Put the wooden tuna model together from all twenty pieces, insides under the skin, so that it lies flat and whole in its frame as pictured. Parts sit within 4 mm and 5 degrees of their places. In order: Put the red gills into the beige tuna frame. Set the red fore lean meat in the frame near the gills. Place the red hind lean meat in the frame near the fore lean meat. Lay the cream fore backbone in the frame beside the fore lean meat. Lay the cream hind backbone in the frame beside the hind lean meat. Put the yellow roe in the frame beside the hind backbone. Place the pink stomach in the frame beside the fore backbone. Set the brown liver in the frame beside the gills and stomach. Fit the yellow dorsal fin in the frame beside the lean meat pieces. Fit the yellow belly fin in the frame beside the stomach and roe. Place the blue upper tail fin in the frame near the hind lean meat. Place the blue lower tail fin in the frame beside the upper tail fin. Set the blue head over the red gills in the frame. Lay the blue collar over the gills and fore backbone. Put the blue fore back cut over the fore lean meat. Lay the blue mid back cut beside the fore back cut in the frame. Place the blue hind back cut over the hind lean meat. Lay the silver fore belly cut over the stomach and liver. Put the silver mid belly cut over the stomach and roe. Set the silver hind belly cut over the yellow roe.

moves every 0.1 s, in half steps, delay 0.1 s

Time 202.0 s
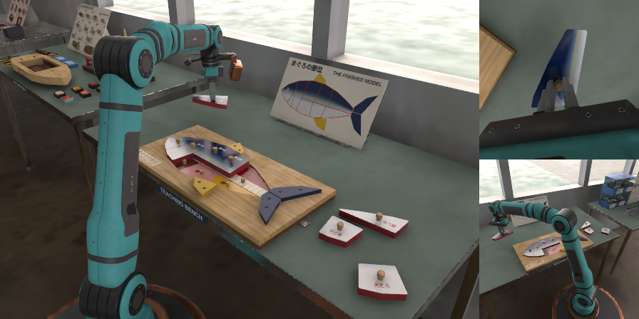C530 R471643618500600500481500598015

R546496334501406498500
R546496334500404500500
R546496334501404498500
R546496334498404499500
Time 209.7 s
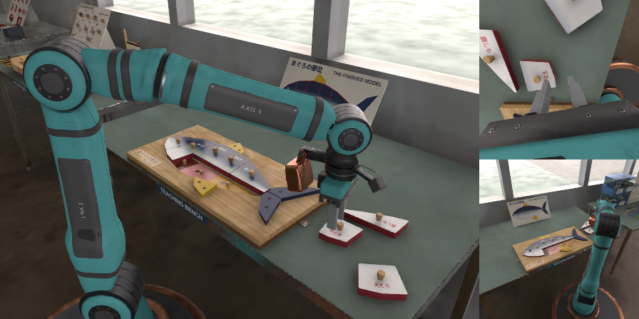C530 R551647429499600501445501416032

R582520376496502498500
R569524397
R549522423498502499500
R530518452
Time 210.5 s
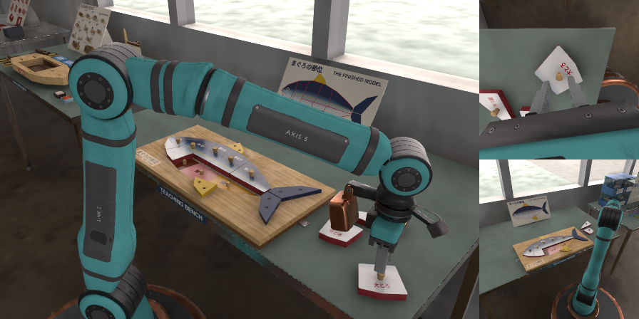C530 R568652403499600501444500417032

hold
hold
R496510500
R496524500
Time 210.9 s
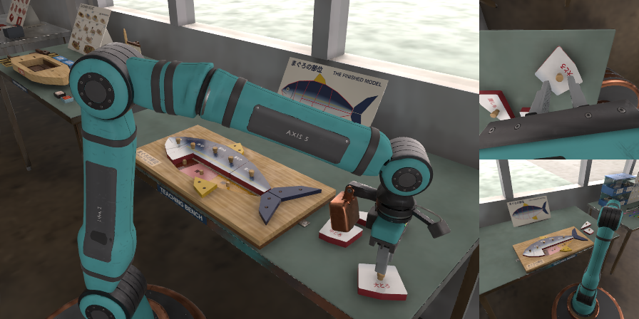C530 R569653403500600500444500417032

R496540500
R498544499
R498538499
R498526499
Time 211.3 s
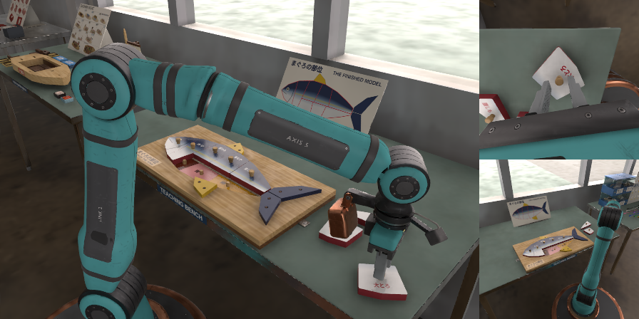C530 R569658403500600500444500417032

hold
R496504500
hold
R498498499500500500468
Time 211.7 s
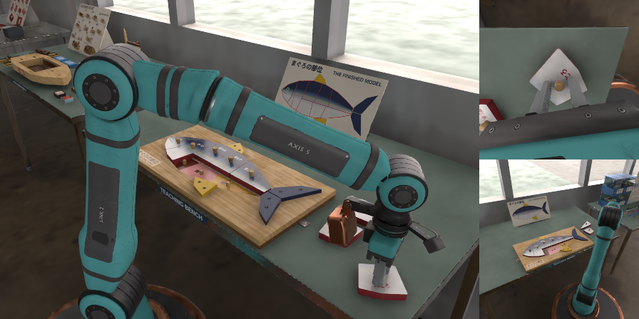C530 R569661403500600500444500417032

hold
hold
hold
hold
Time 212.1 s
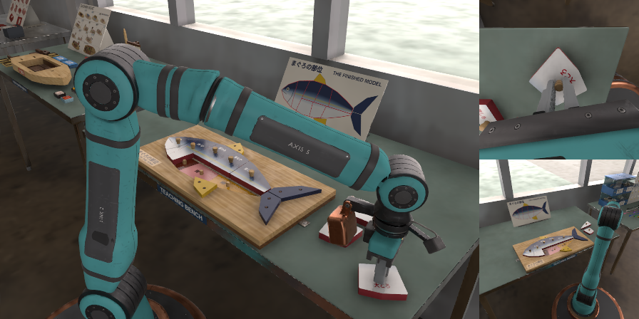C530 R569662403499600500444500417015

hold
R497486501
R497474501
R496452500
R496438500
R488424508501502498500
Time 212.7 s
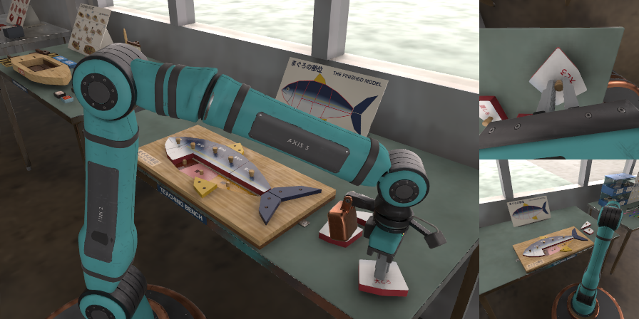C530 R568658403499600500444500417015

R478422521500504500500
R454432546500508500500
R433448569500512500500
R409466594500516500500
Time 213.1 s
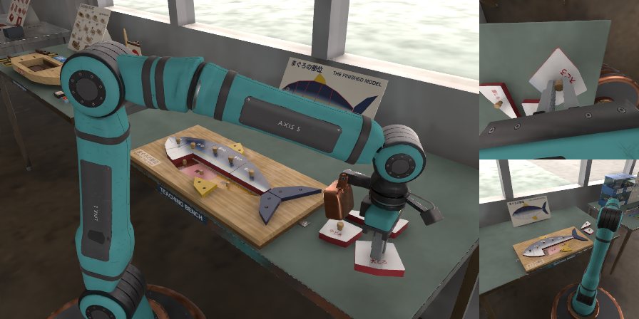C530 R565647407500600500441500419015

R394480609500518500500
R383488619500520500500
R380494622502520501500
R379496624503520499500
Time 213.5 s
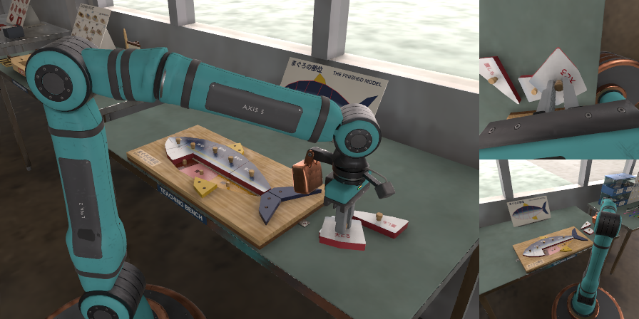C530 R549644424500600499434499425015

R379498624502520501500
R379498624502522501500
R378498626502522501500
R378498626502522501500
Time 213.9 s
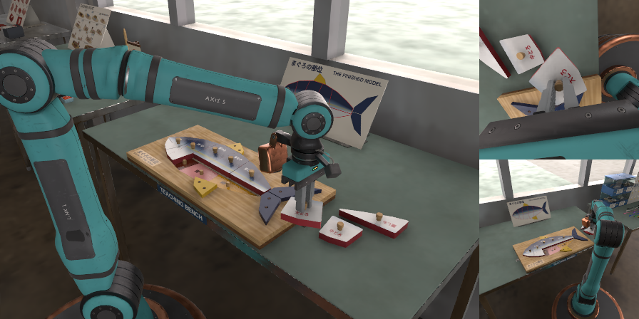C530 R531644443500600499426499433015

R378496626503520499500
R379498624502520501500
R379498624502520501500
R379498624502522501500
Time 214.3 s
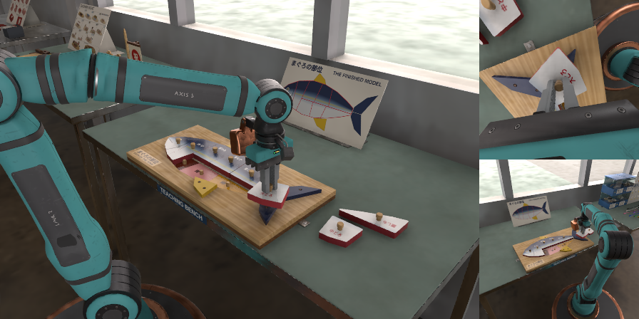C530 R512644463500600499419500442015

R378498626502522501500
R378498626502522501500
R381498625502520501500
R381498623502520501500
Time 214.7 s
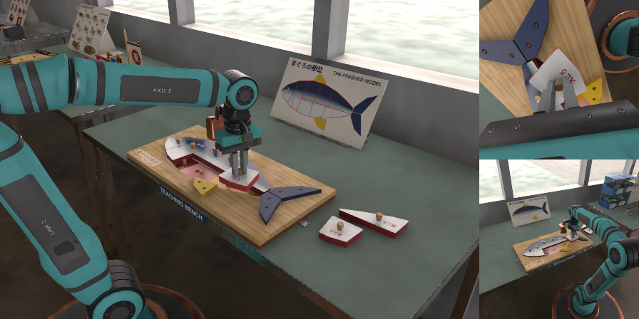C530 R493644483500600499412500452015

R382498621504520502500
R383498619504520502500
R385498620504520502500
R390502614502520501500
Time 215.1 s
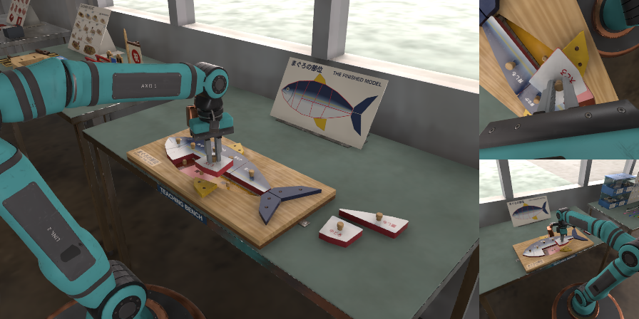C530 R475644501500600499408500462015

R399510607502518501500
R418518584502514501500
R441524561502510501500
R464526537
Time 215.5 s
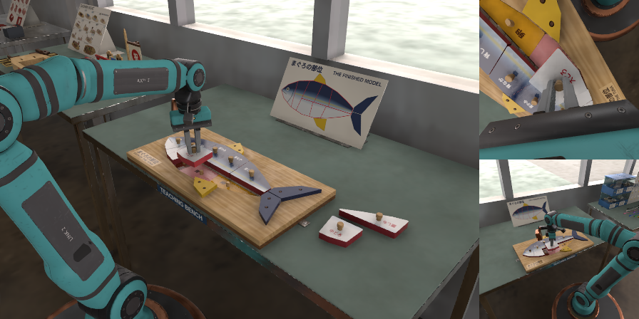C530 R460646517501600499404500471015

R481524518
R492518508
hold
hold
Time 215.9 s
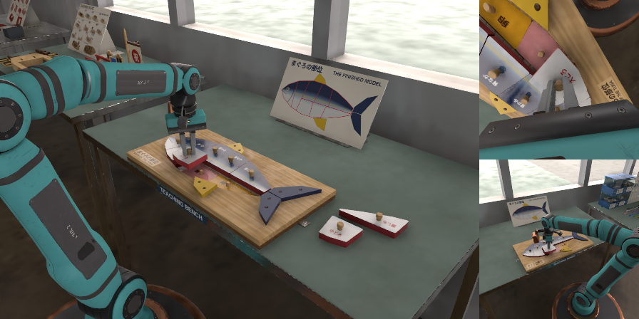C530 R457650521500600500404500472015

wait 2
R499500497
R499504497
R499508497
R499508497
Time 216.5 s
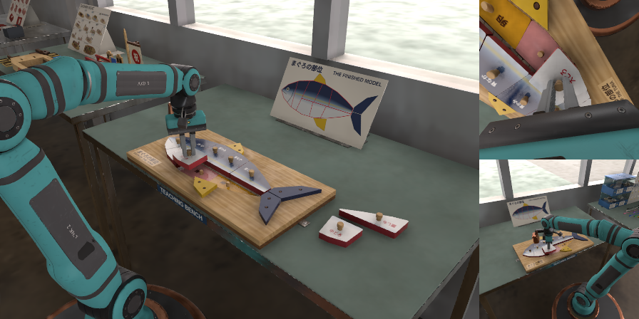C530 R457650521500600500404500472015

R498508499
R500508500
R500506500
R500506500
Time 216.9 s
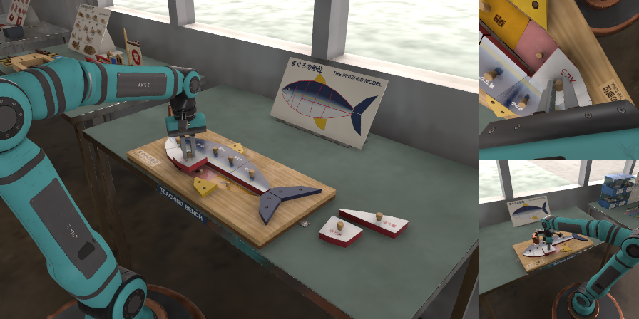C530 R457652521500600500404500472015

R500506500
R500508500
R500510500
R500510500
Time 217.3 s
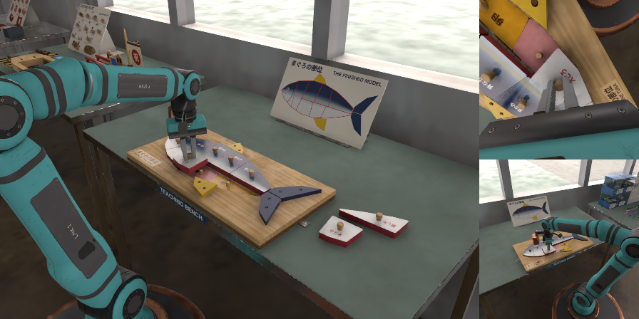C530 R457653521500600500404500472015

R498508499
R498508499
R497508497
hold
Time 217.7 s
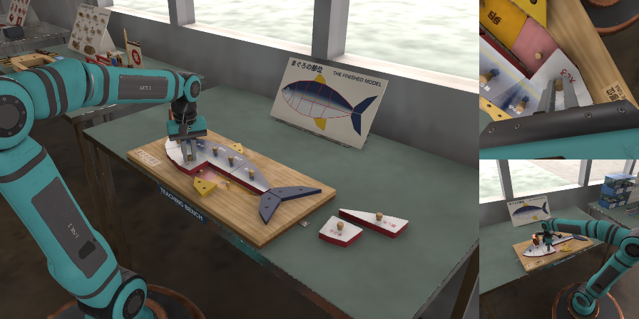C530 R457655521500600500404500472015

R499504497
R498502499502502501500
hold
hold
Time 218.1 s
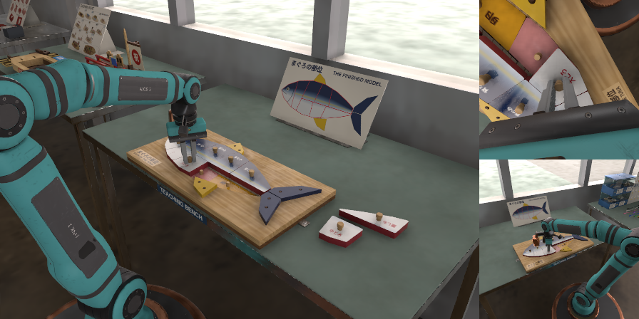C530 R457656521500600500404500472015

R499500497500500500500
hold
hold
R499500497500500500517
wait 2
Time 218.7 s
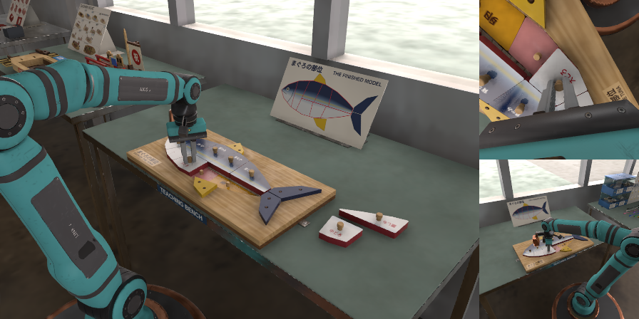C530 R457656521500600500404500473020

hold
R500492500
R500476500
R503462497
R512454488
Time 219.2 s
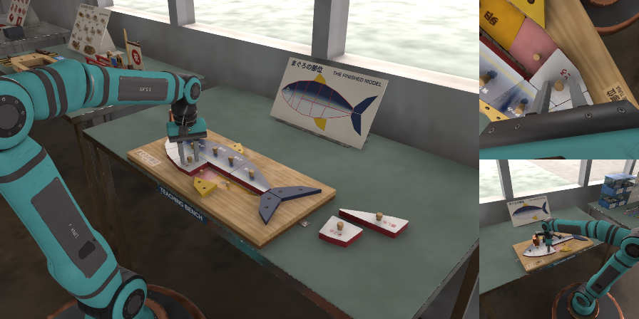C530 R457655521500600500404500473032

R532456472
R557466453
R584476432
R607486413500498500500
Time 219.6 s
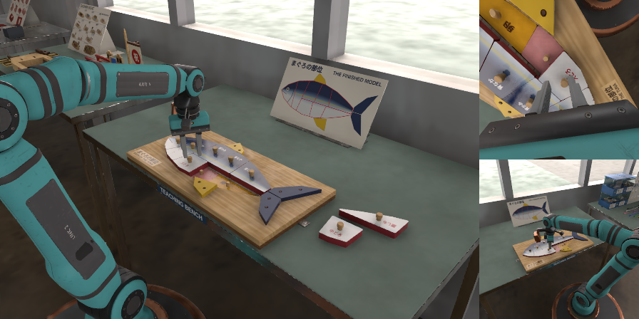C530 R461649518500600500404500473032

R624490401
R633496394
R639498390
R640498388
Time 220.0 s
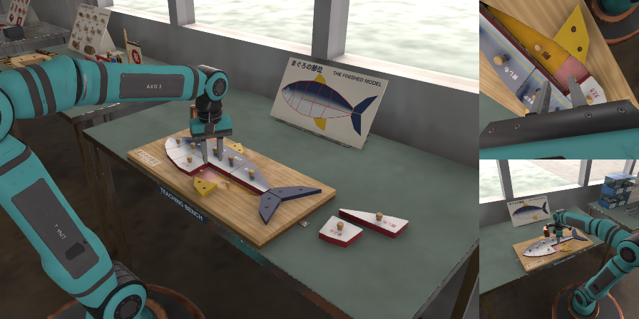C530 R479647504499600501404499472032

R641498387497498497500
R641498385
R643500386
R643500386498498499500
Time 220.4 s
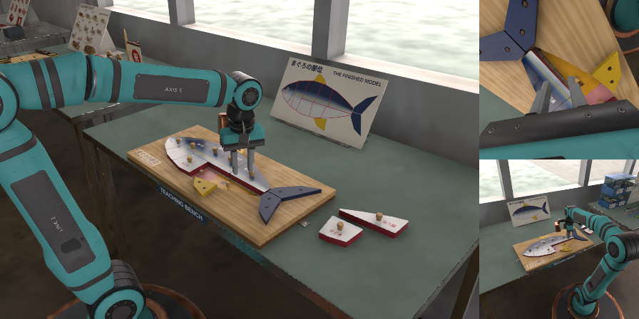C530 R500647487499600501404500472032

R643500386498498499500
R641498387
R641500387
R641506387
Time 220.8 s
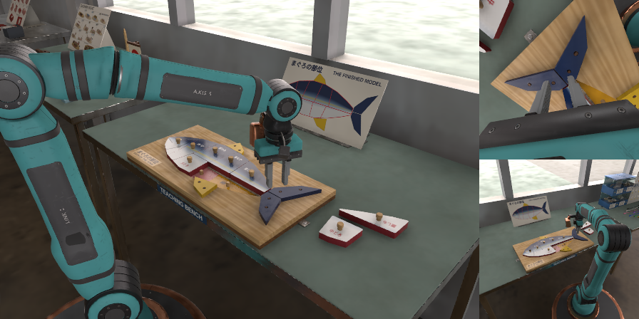C530 R523647470499600501404499471032

R640512388498498499500
R630520397
R613524410
R584524432
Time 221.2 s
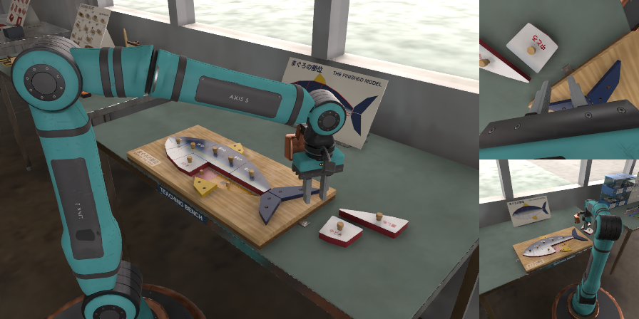C530 R544649453499600501405499470032

R557520453
R531512474
hold
R504500495499500497500
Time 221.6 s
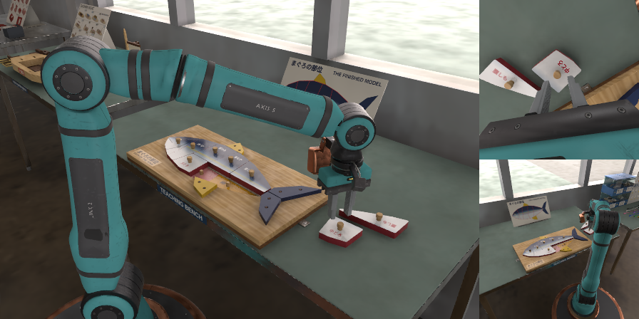C530 R556652444499600501405499470032

hold
hold
hold
R496510500
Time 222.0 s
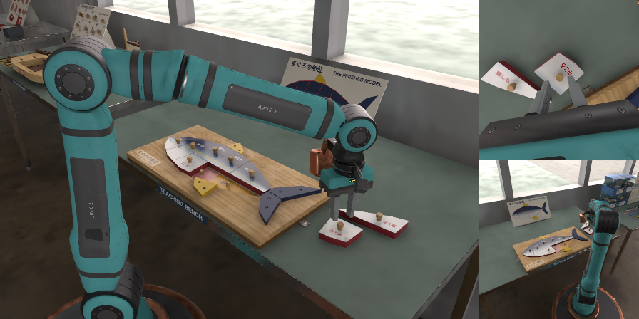C530 R556653444500600500405500470032

R496524500
R496538500
R496544498
R496538498
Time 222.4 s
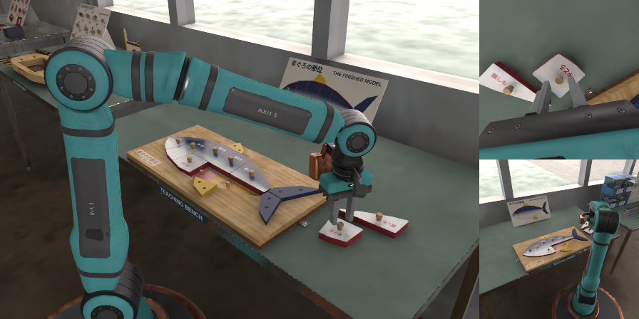C530 R556657444500600500405500470032

R496526498
R497514501
hold
hold
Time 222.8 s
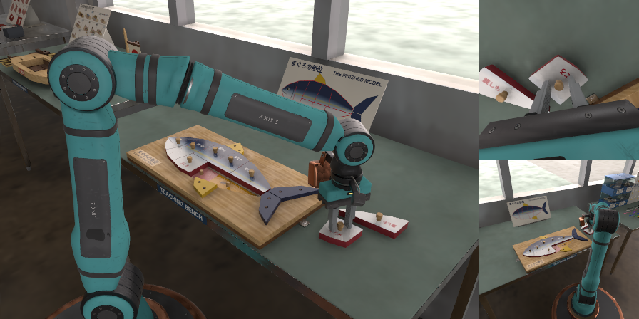C530 R556661444500600500405500470032

R498498499500500500468
hold
hold
hold
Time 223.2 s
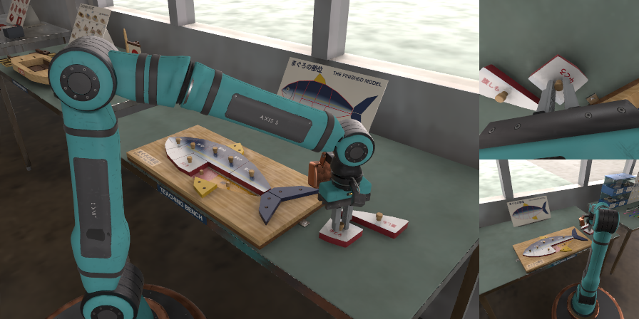C530 R556662444500600500405500470015

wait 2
R498486499
R498474499
R498454499
R496438500
R486426507
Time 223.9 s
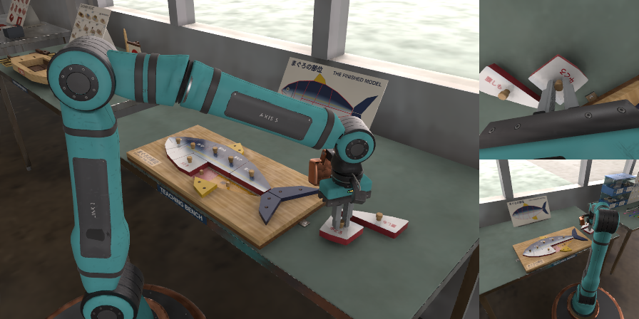C530 R556659444500600500405500470015

R473420517
R447430536
R424446554500502500500
R398466575
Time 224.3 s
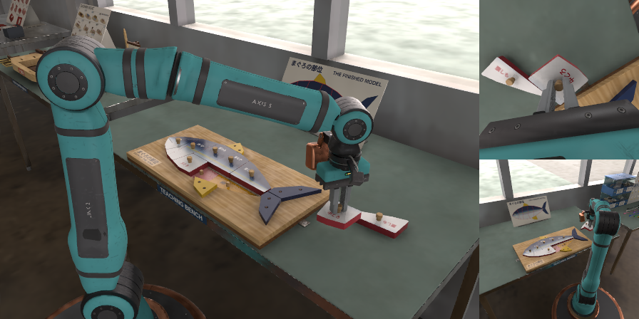C530 R553648446500600500405500470015

R379480587500504500500
R367490595
R364494598500504500500
R363496600502504501500
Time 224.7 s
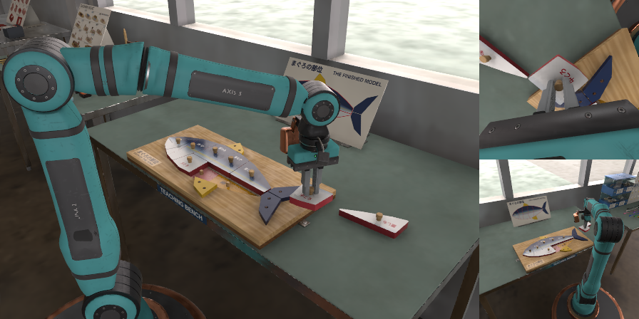C530 R536644458500600499404500471015

R363498600502504501500
R363498600
R361498599502504501500
R361498599
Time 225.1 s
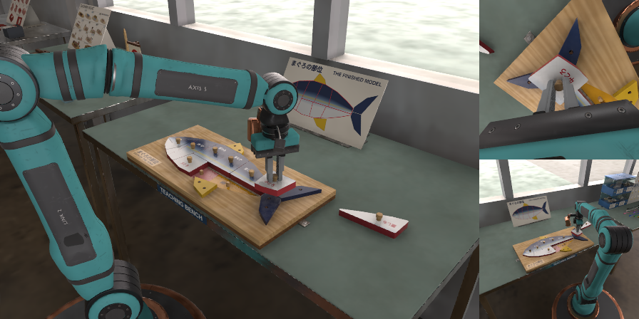C530 R516643474500600499404500473015

R361498599502504501500
R363498600502504501500
R366500599
R373506593502504501500
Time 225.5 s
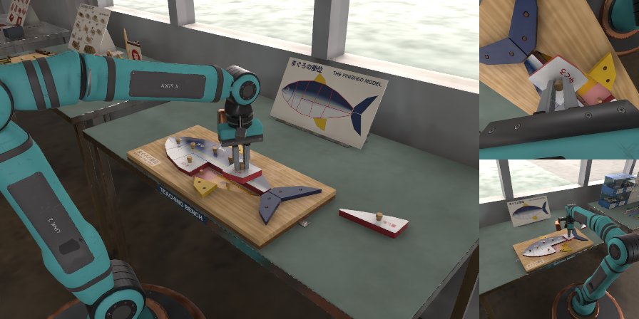C530 R494643490501600499403500475015

R386512581
R411520564
R437526545
R465526526
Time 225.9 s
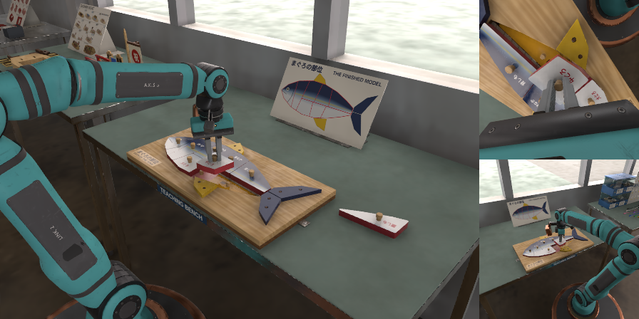C530 R476645503501600499403501477015

R482524512
hold
R497508501
hold
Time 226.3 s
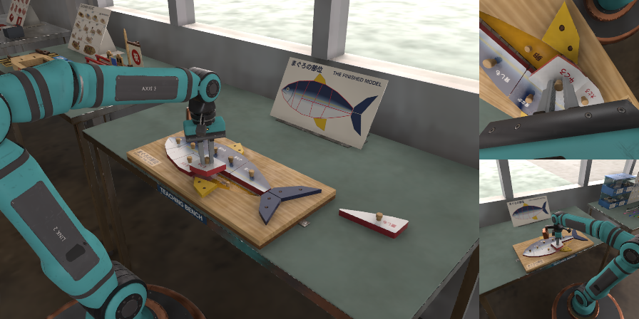C530 R472649506500600500403500477015

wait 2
R499498497
R499502497
R499506497
R499510497
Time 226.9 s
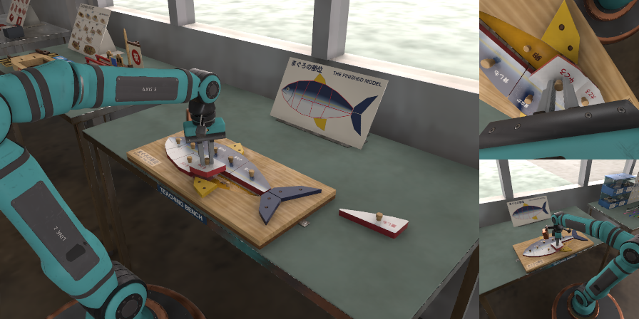C530 R472650506500600500403500477015

R499510497
R501510498
R500508500
R500508500
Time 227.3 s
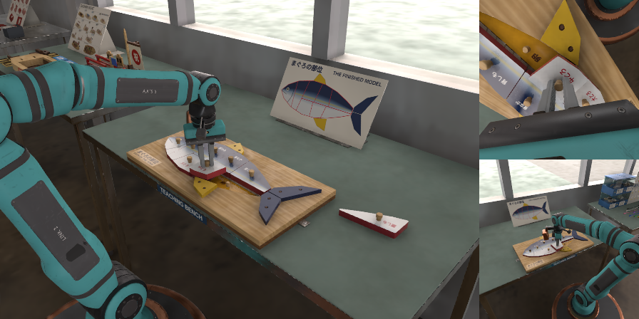C530 R472652506500600500403500477015

R500506500
R499508502
R499508502
R499510502
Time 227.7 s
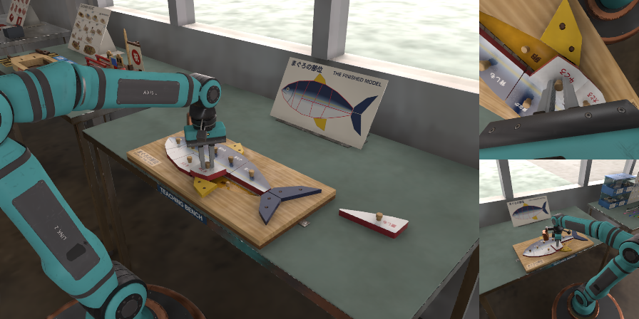C530 R472653507500600500403500477015

R498508499
R498508499
R496508498
hold
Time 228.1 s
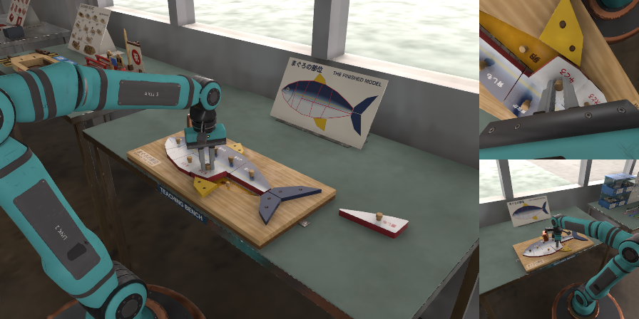C530 R472655507500600500403500477015

R499504497
R499502497
hold
hold
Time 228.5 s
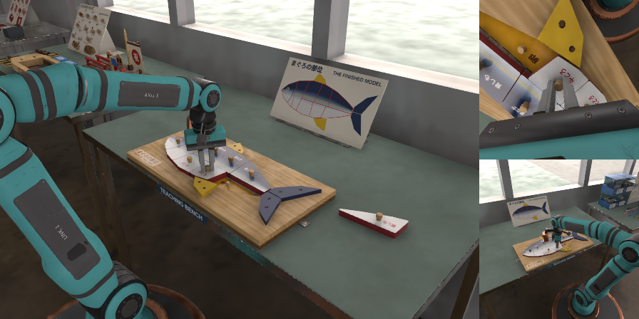C530 R472656507500600500403500477015

R498500499500502500517
hold
hold
hold
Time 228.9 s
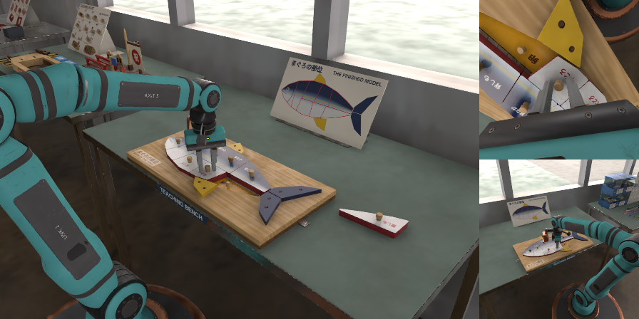C530 R472656507500600500403500477032

R501496498
R501482498
R501466498
R509454493
R526454485
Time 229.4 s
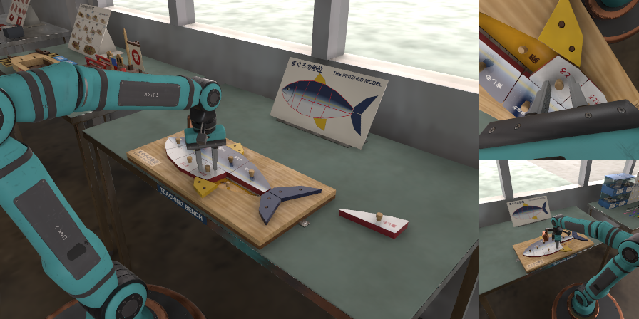C530 R472655507500600500403500478032

R557464470
R587474455
R615482441
R637490431
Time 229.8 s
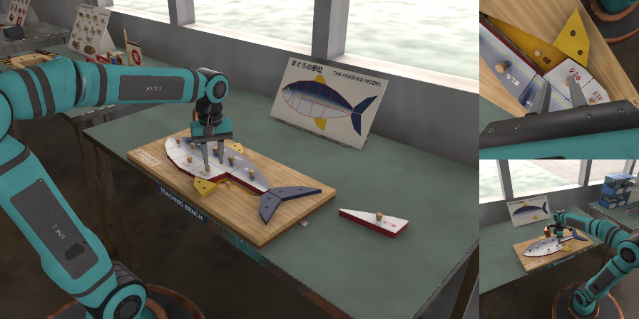C530 R479648504500600500403500478032

R649494423
R655498419
R658498418
R658498418
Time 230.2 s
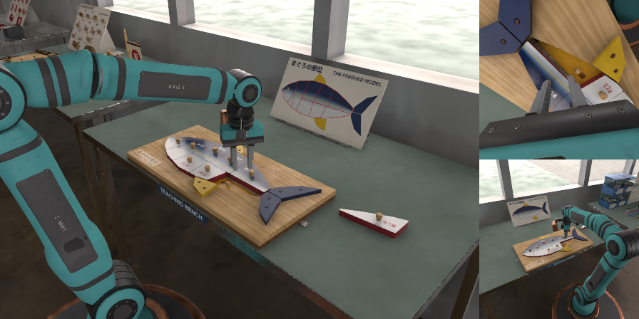C530 R500647493499600501403499478032

R658498418
R658498418
R658500418
R658500418
